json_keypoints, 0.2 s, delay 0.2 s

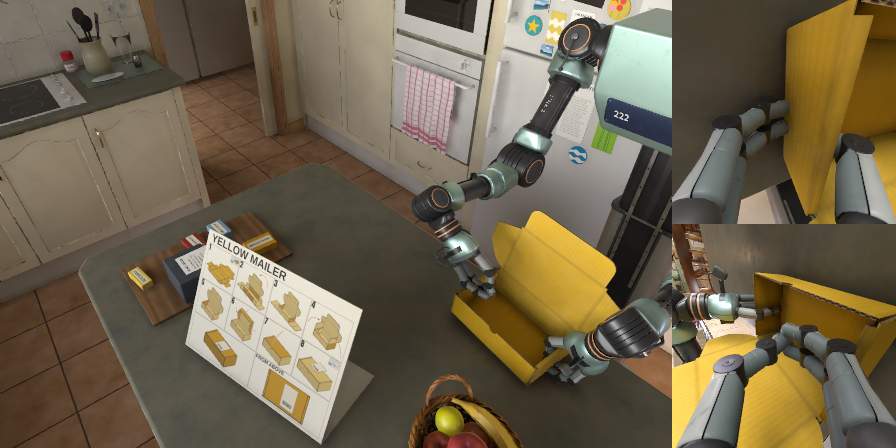R 542 -40 130, -10 77 -63, 14 -62 -77, 0, tips 0 -4 145, 12 5 146, -12 5 146. L 506 139 17, 0 -40 -92, -3 -92 40, 4, tips 0 19 145, 12 -2 143, -12 -1 143. Base. Camera 1219 407 942, -41 -66 -63, -83 56 -4
{"right": {"points": [554.3, -132.0, 205.7, 541.0, -33.4, 137.7, 543.9, -45.8, 122.2], "thumb": [0.0, -4.1, 144.9], "index": [11.5, 5.2, 145.8], "middle": [-11.5, 5.4, 145.8]}, "left": {"points": [505.9, 187.0, 126.6, 505.3, 128.1, 21.4, 506.0, 149.8, 11.9], "thumb": [0.0, 19.4, 144.9], "index": [11.5, -1.7, 142.8], "middle": [-11.5, -1.0, 143.0]}, "base": [0.0, 0.0, 0.000]}

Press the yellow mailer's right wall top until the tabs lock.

{"right": {"points": [554.8, -132.1, 205.4, 541.5, -33.6, 137.3, 544.4, -46.0, 121.9], "thumb": [0.0, -2.8, 144.5], "index": [11.5, 4.4, 145.6], "middle": [-11.5, 4.7, 145.3]}, "left": {"points": [509.7, 180.7, 121.7, 508.7, 123.8, 15.6, 509.2, 142.1, 7.6], "thumb": [0.0, -4.9, 133.6], "index": [11.5, 8.7, 137.8], "middle": [-11.5, 10.8, 137.5]}, "base": [-3.2, 4.6, 0.000]}
